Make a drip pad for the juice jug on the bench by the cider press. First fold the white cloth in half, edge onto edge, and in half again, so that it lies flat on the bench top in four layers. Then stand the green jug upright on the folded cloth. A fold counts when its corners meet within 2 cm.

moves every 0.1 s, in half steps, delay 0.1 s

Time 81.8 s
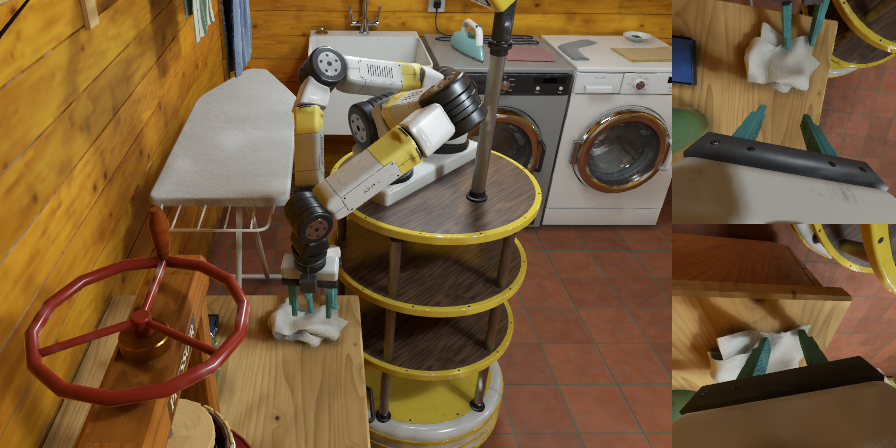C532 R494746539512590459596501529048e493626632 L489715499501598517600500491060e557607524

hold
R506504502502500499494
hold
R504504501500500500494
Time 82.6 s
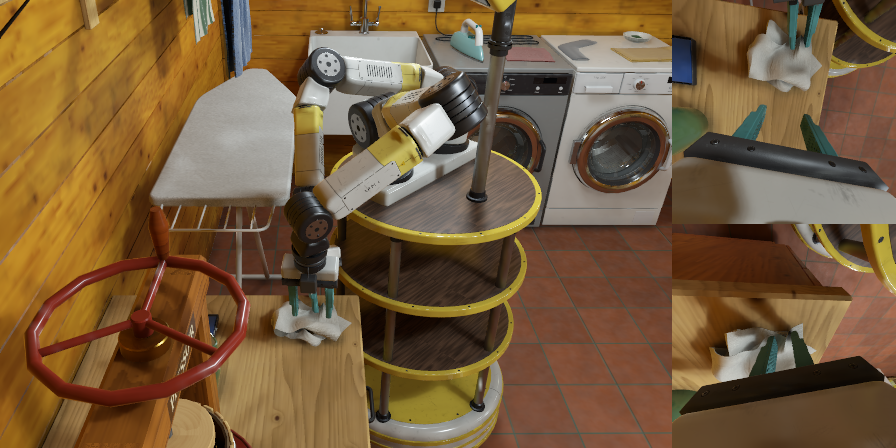C532 R494746539512590459596501529025e492627633 L489715499501598517600500491060e557607524

hold
R503504503502500501494
hold
R503504503500500500495
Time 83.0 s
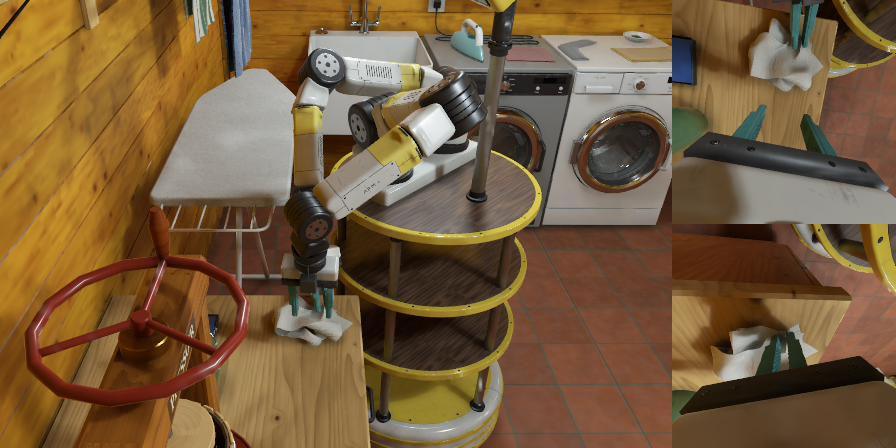C532 R494746539512591459596500529014e492627633 L489715499501598517600500491060e557607524

hold
R503504503501500498497
hold
R501506502502500501497
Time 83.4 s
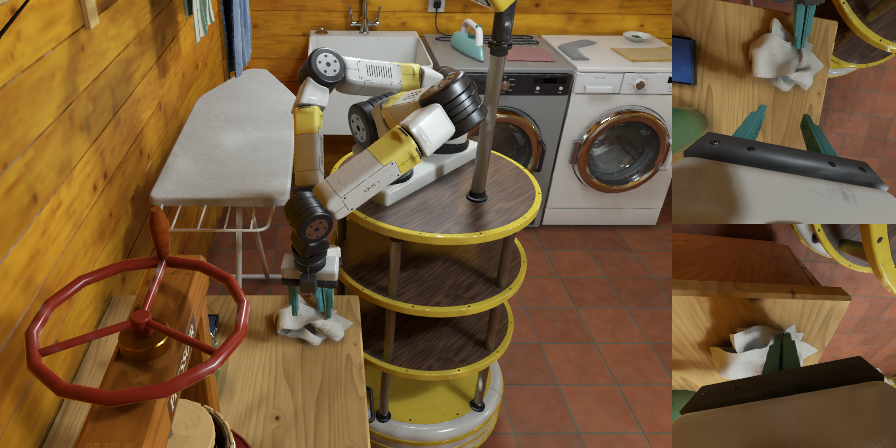C532 R494746539513590459596500529002e492627634 L489715499501598517600500491060e557607524

hold
hold
R501504502500500500504
hold
hold
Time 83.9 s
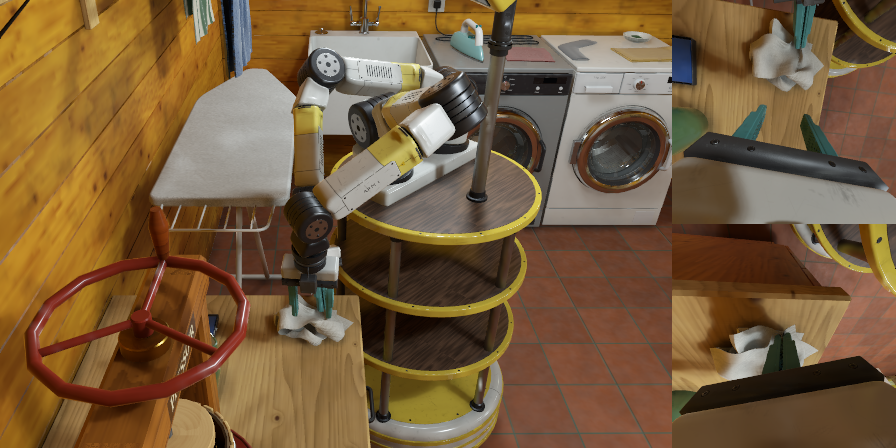C532 R494746539512590459596500529002e492627633 L489715499501598517600500491060e557607524

hold
hold
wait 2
R492482500
R482458497
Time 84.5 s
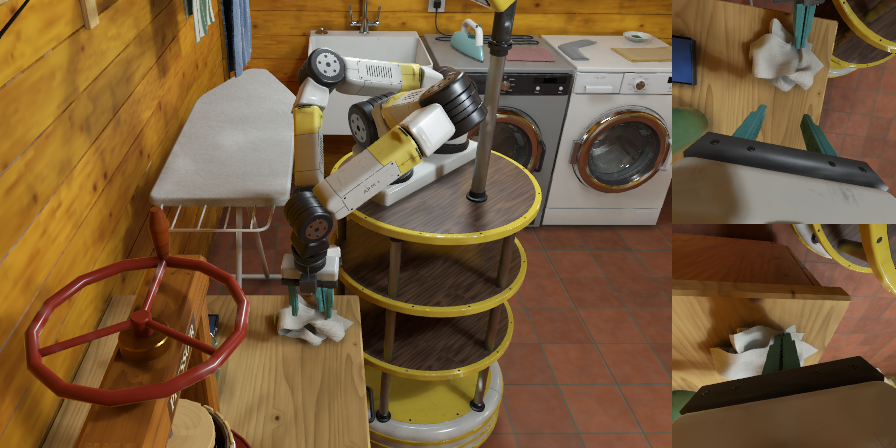C532 R494746539512590459596500530002e492627633 L489715499501598517600500491060e557607524

R475442494
R473440494
R464442493
R454444492
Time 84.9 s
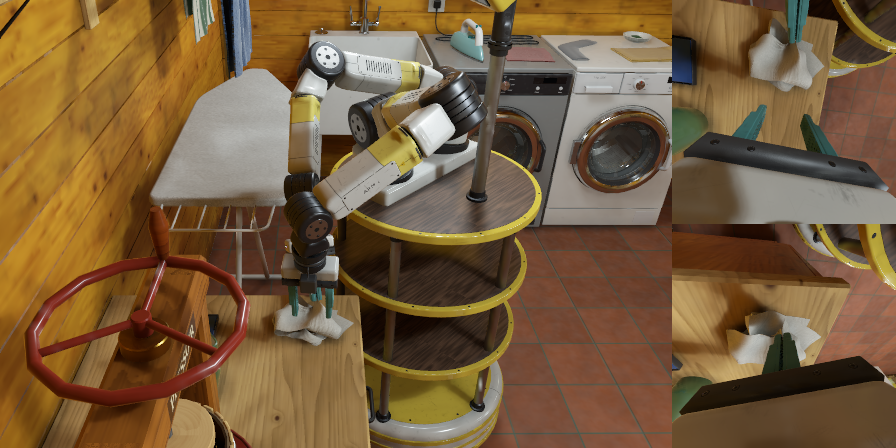C532 R489735538512591460596500529002e492623637 L489715499501598517600500491060e557607524

R454450492
R463458493
R478474495
hold
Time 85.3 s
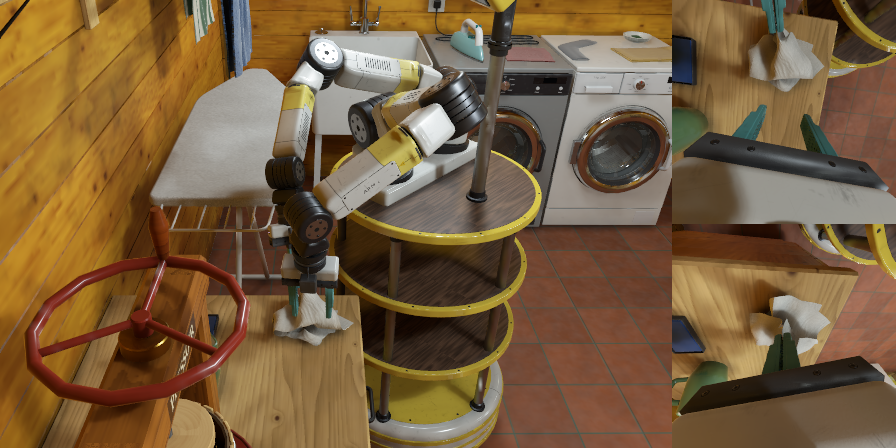C532 R480724536513591460596500530002e491623639 L489715499501598517600500491060e557607524

hold
hold
hold
R494498492500504500500 L523502520500512500500
R484494483498506499500 L547504537498522501500
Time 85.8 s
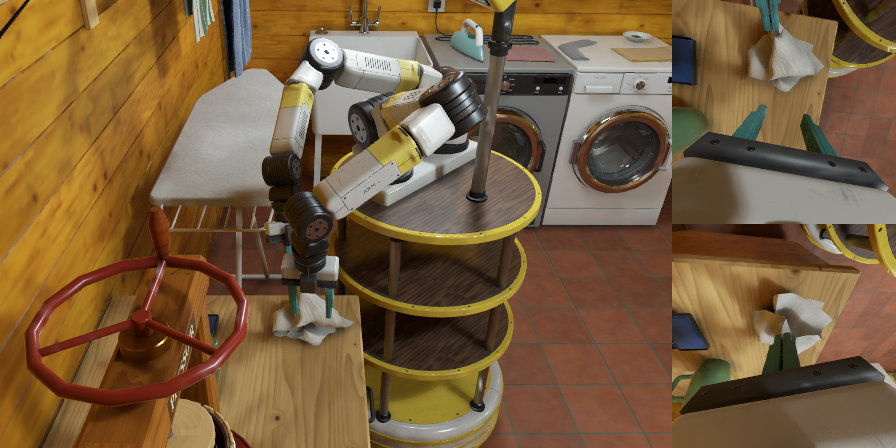C532 R478724536512591459596500529002e491623639 L489715500502598517600500490060e558606525

R481494480496508499500 L560508550498530501500
R479494479496508501500 L562512557498534501500e546488527
R480494477496508501500 L553518560498532501500e539494522
R480494477498508499500 L542522561498526499500e529498515
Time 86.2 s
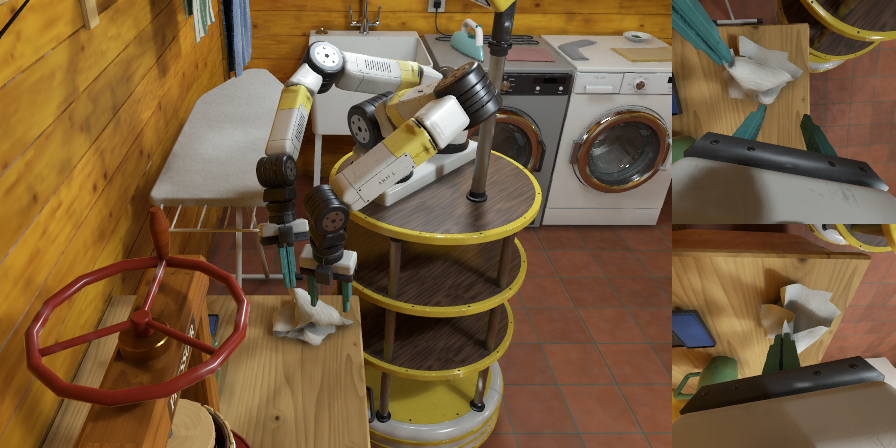C532 R474722531510590457597500524002e492625636 L502717511504599514595500468060e568603531

R478494476498508499500 L530528559500522500500e515500507
R477492478496508501500 L522532559500520500500e506504502
R482494482496508501500 L515530553500518500500
R486496485498506501500 L513526546500516500500
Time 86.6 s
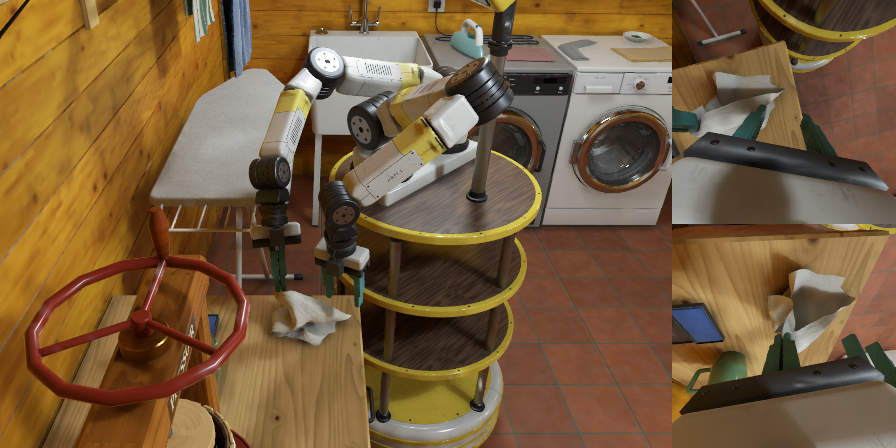C532 R469721526509589455598500519002e492627634 L507723522507599513589500453060e571603533

R492498491500504500500 L508514528
L503504509
R502498501
hold
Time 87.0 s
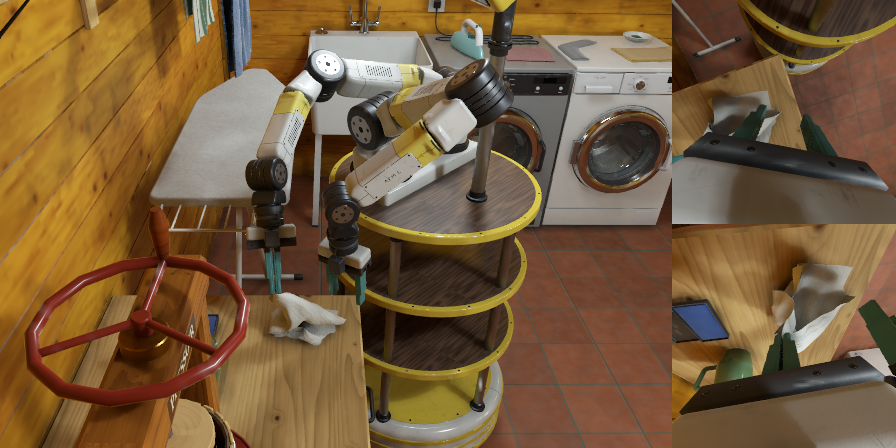C532 R467721524507588454599500515002e492628632 L509727529508599512585500447060e571603532

hold
L501504498495522511496
L501510496488542519492
L501512496487552523500
L499512496486554525487
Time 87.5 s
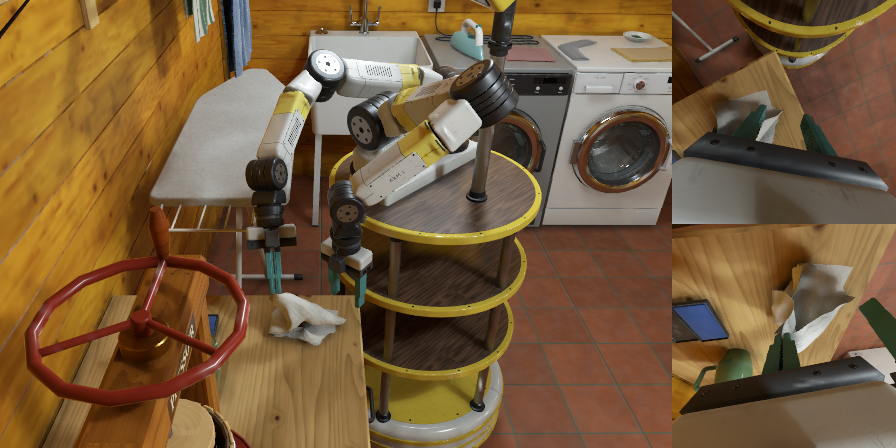C532 R467721524507588454599500516002e492628632 L509728528502600507576503435060e575604534

R502498501 L497510495485556527500
L499510496485556527493e564534530
L499512498485554527500
L498512499486554525497
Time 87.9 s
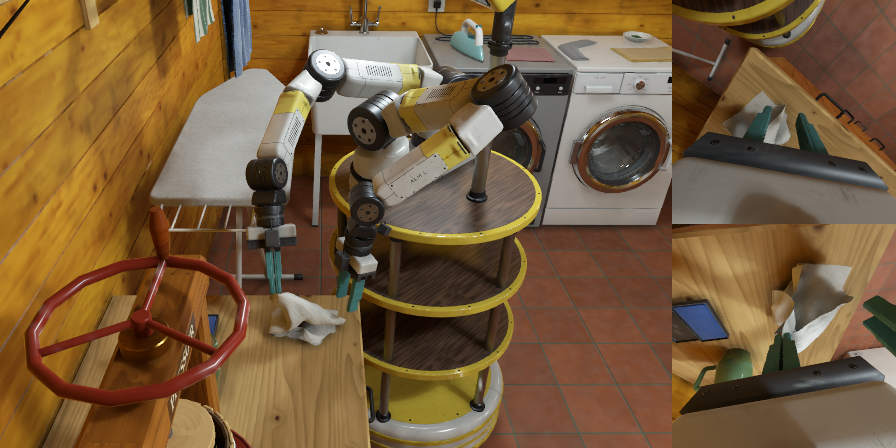C532 R467721524507588454599500516002e492628632 L508731527481598499536506407043e591611542

L496512499487550523500
L496514499488540519500e521516513
L498522499493522510500e494502494
L498530499e487510481
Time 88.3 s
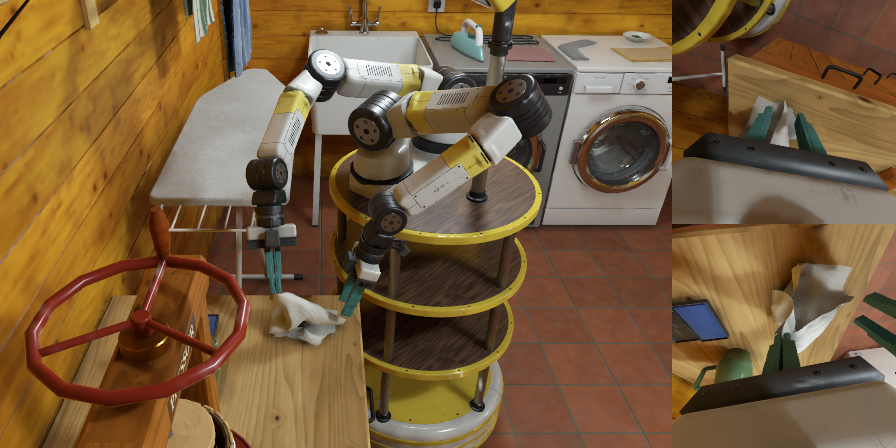C532 R467721524507588454599500516002e492628632 L507734527466594499503500400040e595615545

L498534499
L498534501
L496534501
L496530501e488524479
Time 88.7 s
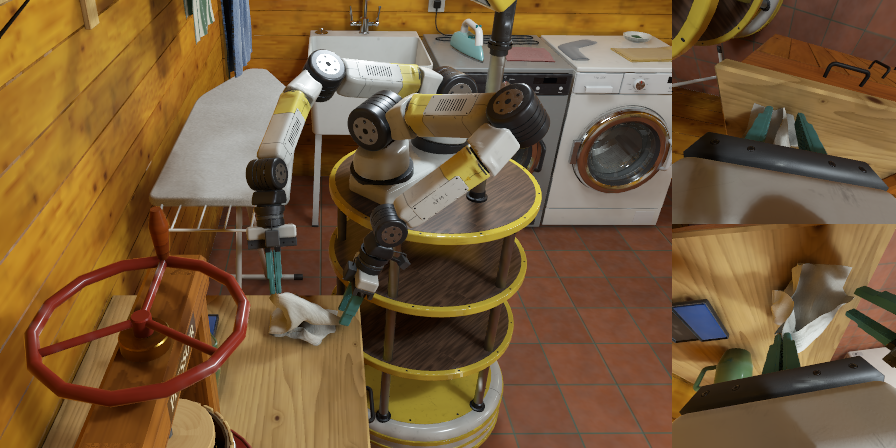C532 R467721524507588454599500516002e492628632 L506742527466594499502500400040e595622541

L500518500e486506485
Le492500493
hold
hold
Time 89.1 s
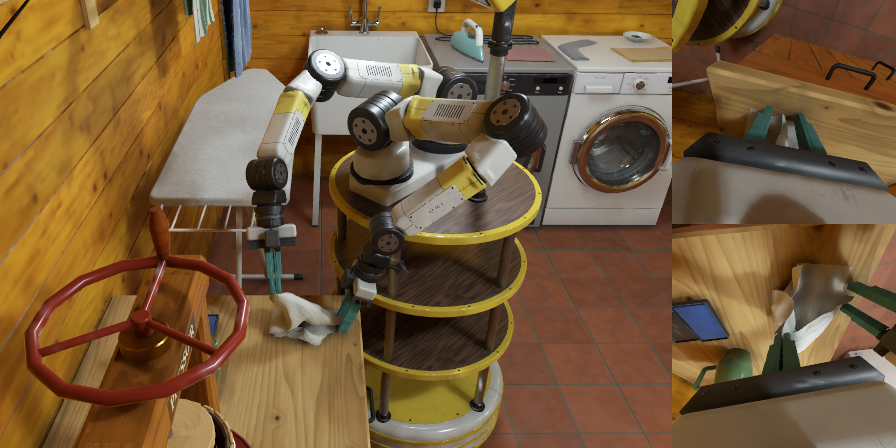C532 R467721524507588454599500516002e492628632 L506746526466594499502500400040e593622539

L500498500500500500494
hold
hold
hold
L501500502
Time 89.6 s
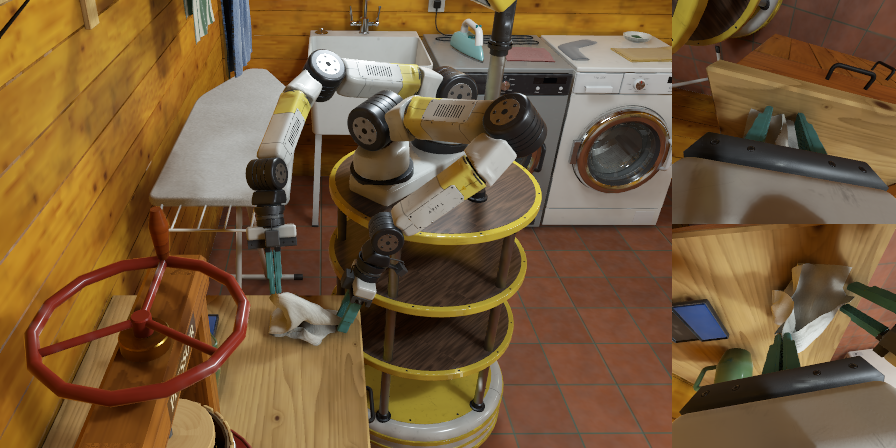C532 R467721524507588454599500516002e492628632 L505745526466594499502500400040e593622539

L501500502500500500494
hold
L502498501500500500494
hold
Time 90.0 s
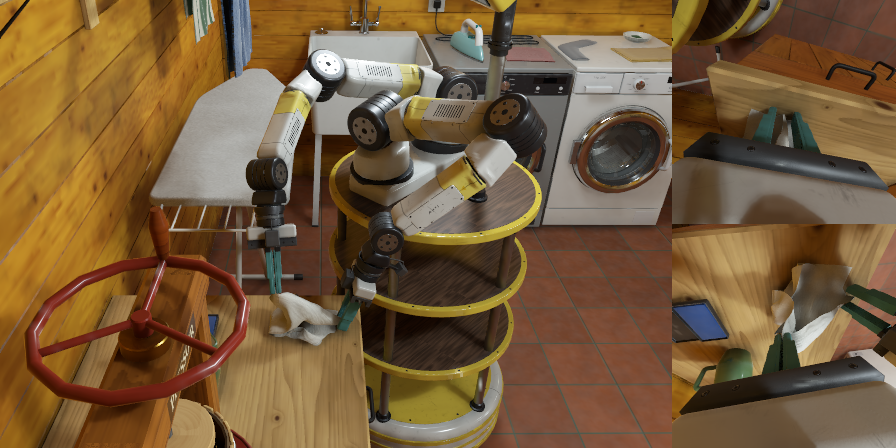C532 R467721524507588454599500516002e492628632 L505746527466594499502500400028e593623539

L502498501500500500494
hold
L500500500500500500494
hold
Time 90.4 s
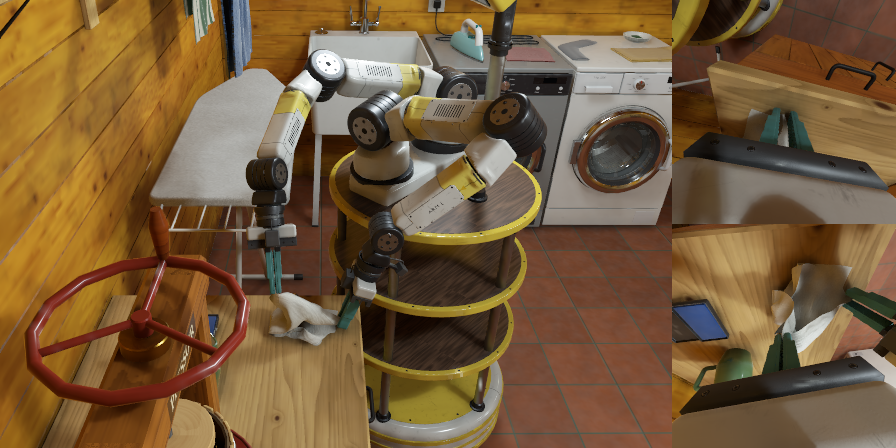C532 R467721524507588454599500516002e492628632 L505745527466594499502500400016e593622539

L502500501499500502497
L502498501
L502498501500500500497
hold
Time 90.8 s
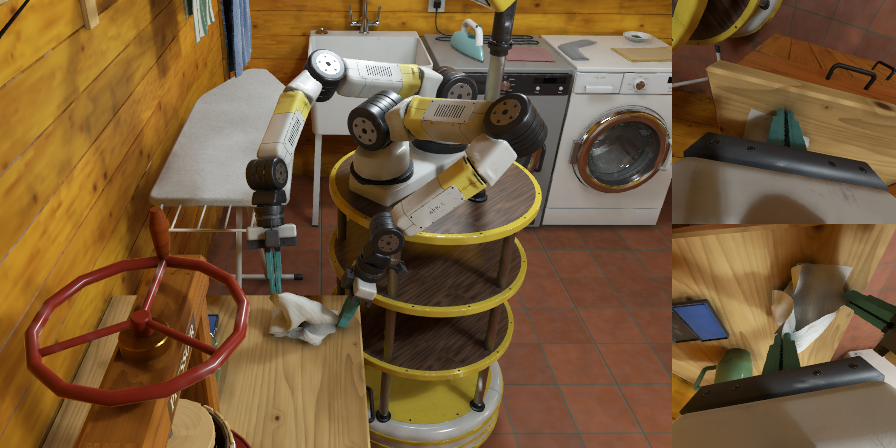C532 R467721524507588454599500516002e492628632 L505746526465594499502500400004e593623539

hold
hold
hold
R498486506498488508500 L501472502501502498504
R494472513497476516500 L503442505502502494500
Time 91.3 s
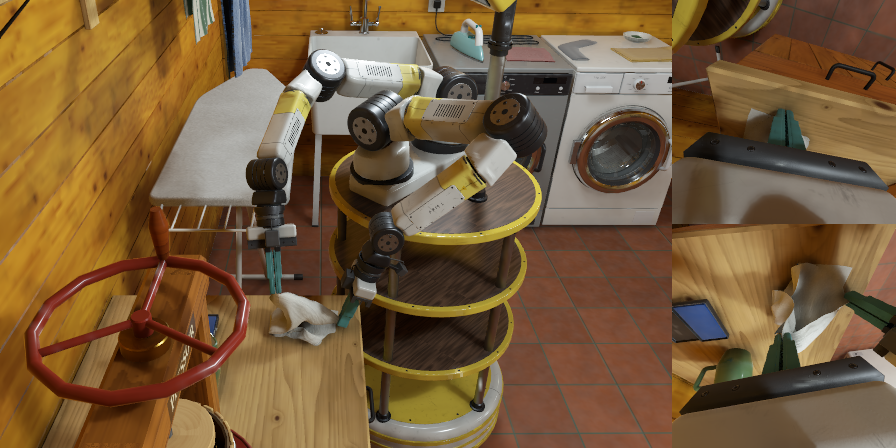C532 R467721524507588454599501517002e492628632 L505745527466594499502500400002e593622539

R488460517498470520500 L503422509502500492500
R488456517499464523500 L503410509503500490500e477410533
R490452520499462525500 L503404509503500490500
R489454522498460527500 L503404509505500491500
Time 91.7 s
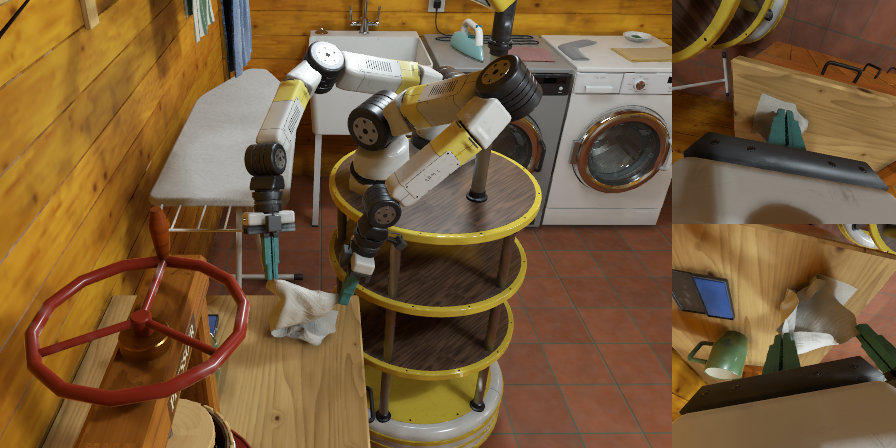C532 R464711528504589454588519543002e492623638 L506724528473596501502501400002e587600546

R490452520498460527500 L503406511504502493500
R487450521499462525500 L502406513504502493500
R489446524499464523500 L503406518505500491500e502458549
R487444527499464523500 L503408524507500490500e507470544
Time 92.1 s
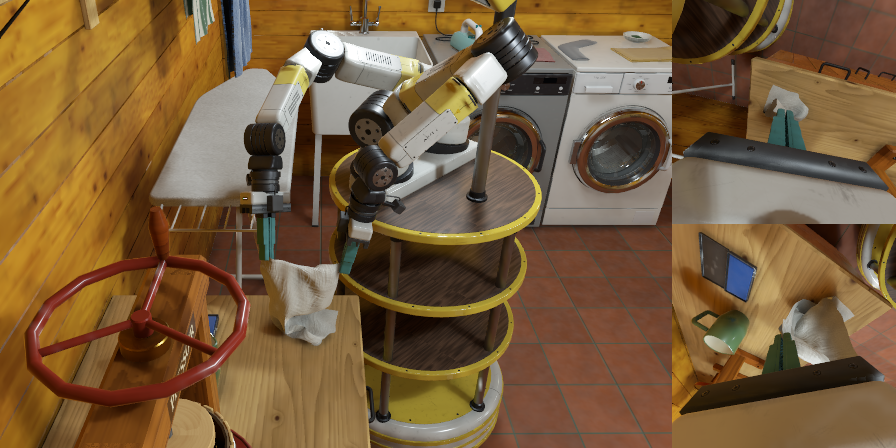C532 R461700533501589454567534566002e492618644 L506704531480598503502504400002e586587558

R489442530500466521500 L503410532507502490500e521494534
R489440530500468521500 L502410534509502492500e526508525
R491442531502468521500 L502408534509500492500e519504520
R489442530502468520500 L502408534509500490500e510498516
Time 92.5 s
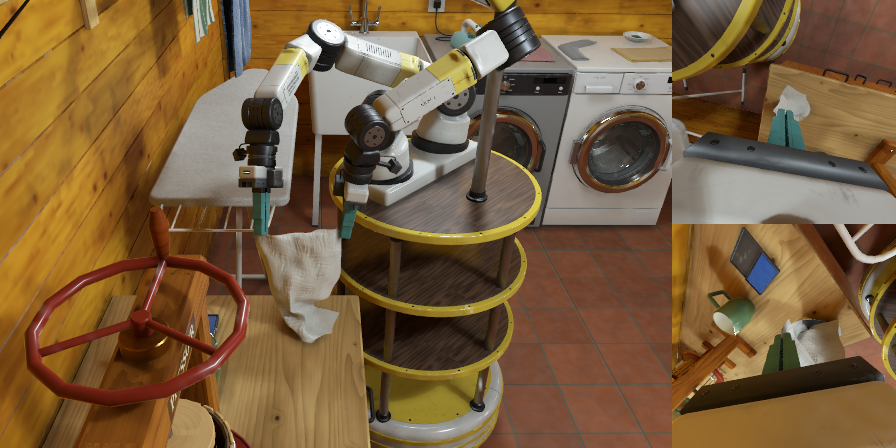C532 R458687540498589454542543580002e492612652 L506684538487599508501508400002e591585566

R488442532500468519500 L501410536509502490500e506500508
R489442530500468521500 L501410536509502490500e503498505
R489442530502468521500 L504410535507500490500e497496503
R489446528502470520500 L504412535507500490500e495498496
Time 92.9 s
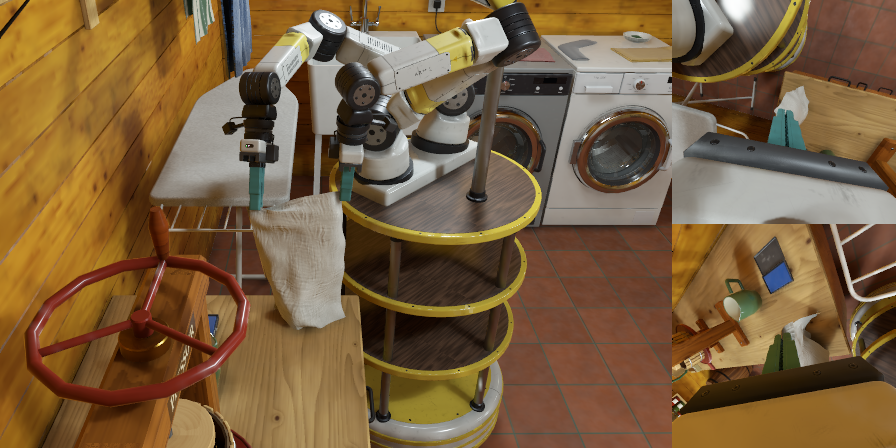C532 R456676546496588454518546587002e493609657 L506667545494599513501513401002e591584568

R490456524502476515500 L504426528509500492500e494500492
R492466519500482513500 L504444520506500494500e495504488
R495482511500490508500 L505468510e499506489
hold
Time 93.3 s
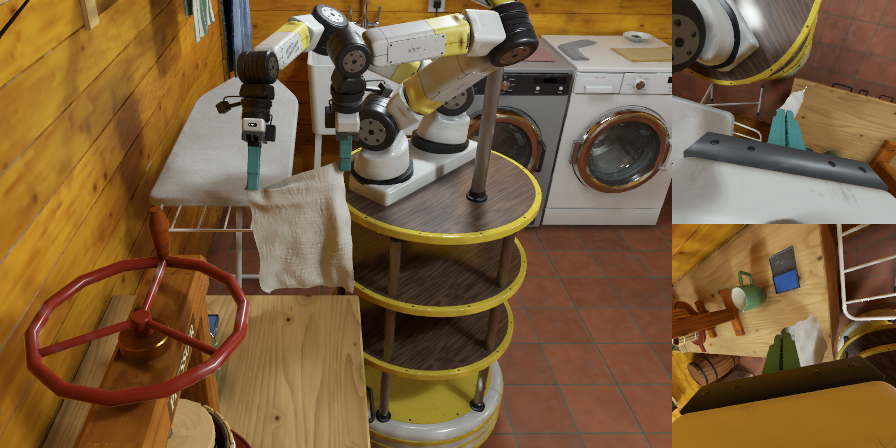C532 R454667550496588453497547588002e494606662 L506652551500599517502517401002e590584567

hold
hold
hold
hold
